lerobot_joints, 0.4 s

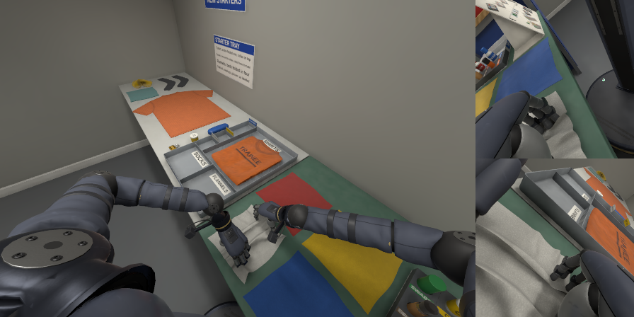R joints 71 16 -115 87 48 -25 32, 464 67 14, 1 2 -100, 41 91 2, 79, tips 14 -9 124, 21 78 126, 4 93 125, -13 75 122, -28 78 110. L joints 45 53 -87 110 90 -50 -71, 301 133 15, -1 -2 -100, 41 91 -2, 68, tips 14 7 124, 21 -79 126, 4 -75 125, -13 -73 122, -28 -75 110. Torso joints 800. Base. Head 24 44. Camera 124 32 695, 66 29 -69, 41 -91 0
{"right_j1.pos": 70.5, "right_j2.pos": 15.9, "right_j3.pos": -114.5, "right_j4.pos": 87.2, "right_j5.pos": 47.7, "right_j6.pos": -25.1, "right_j7.pos": 32.2, "right_grip.pos": 82, "right_thumb_x.pos": 14.5, "right_thumb_y.pos": -8.6, "right_thumb_z.pos": 124.1, "right_index_x.pos": 20.8, "right_index_y.pos": 78.2, "right_index_z.pos": 125.8, "right_middle_x.pos": 3.9, "right_middle_y.pos": 92.7, "right_middle_z.pos": 125.4, "right_ring_x.pos": -12.7, "right_ring_y.pos": 75.4, "right_ring_z.pos": 121.8, "right_little_x.pos": -27.5, "right_little_y.pos": 77.6, "right_little_z.pos": 109.8, "left_j1.pos": 44.5, "left_j2.pos": 53.0, "left_j3.pos": -87.1, "left_j4.pos": 110.3, "left_j5.pos": 89.9, "left_j6.pos": -49.9, "left_j7.pos": -71.0, "left_grip.pos": 71, "left_thumb_x.pos": 14.3, "left_thumb_y.pos": 6.5, "left_thumb_z.pos": 124.3, "left_index_x.pos": 21.2, "left_index_y.pos": -79.2, "left_index_z.pos": 125.9, "left_middle_x.pos": 4.2, "left_middle_y.pos": -74.6, "left_middle_z.pos": 125.0, "left_ring_x.pos": -12.6, "left_ring_y.pos": -72.8, "left_ring_z.pos": 121.5, "left_little_x.pos": -27.6, "left_little_y.pos": -74.7, "left_little_z.pos": 109.6, "t1.pos": 799.5, "forward.pos": 0.0, "left.pos": 0.0, "turn_left.pos": 0.0, "pan.pos": 24.0, "tilt.pos": 43.9}

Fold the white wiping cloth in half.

{"right_j1.pos": 70.6, "right_j2.pos": 15.6, "right_j3.pos": -115.1, "right_j4.pos": 86.4, "right_j5.pos": 48.7, "right_j6.pos": -24.7, "right_j7.pos": 31.7, "right_grip.pos": 28, "right_thumb_x.pos": 16.2, "right_thumb_y.pos": 30.0, "right_thumb_z.pos": 124.5, "right_index_x.pos": 20.7, "right_index_y.pos": 62.3, "right_index_z.pos": 122.5, "right_middle_x.pos": 3.9, "right_middle_y.pos": 79.0, "right_middle_z.pos": 123.9, "right_ring_x.pos": -12.7, "right_ring_y.pos": 77.2, "right_ring_z.pos": 121.8, "right_little_x.pos": -27.5, "right_little_y.pos": 79.6, "right_little_z.pos": 109.7, "left_j1.pos": 44.4, "left_j2.pos": 53.0, "left_j3.pos": -87.0, "left_j4.pos": 109.4, "left_j5.pos": 90.4, "left_j6.pos": -50.0, "left_j7.pos": -71.9, "left_grip.pos": 23, "left_thumb_x.pos": 16.3, "left_thumb_y.pos": -30.5, "left_thumb_z.pos": 124.5, "left_index_x.pos": 20.2, "left_index_y.pos": -62.7, "left_index_z.pos": 123.0, "left_middle_x.pos": 4.1, "left_middle_y.pos": -69.6, "left_middle_z.pos": 123.6, "left_ring_x.pos": -12.6, "left_ring_y.pos": -74.0, "left_ring_z.pos": 121.5, "left_little_x.pos": -27.6, "left_little_y.pos": -76.3, "left_little_z.pos": 109.6, "t1.pos": 798.9, "forward.pos": 0.1, "left.pos": 0.0, "turn_left.pos": 0.0, "pan.pos": 23.9, "tilt.pos": 43.9}
